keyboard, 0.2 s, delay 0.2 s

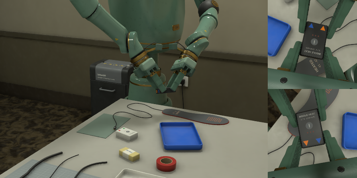R 98 436 1330, 56 82 -12, 29 -33 -90, 42. L 142 436 1344, -50 74 -45, -29 35 89, 41. Camera 541, 0 31 95, 100 0 0

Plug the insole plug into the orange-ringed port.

R> z22 L> x10
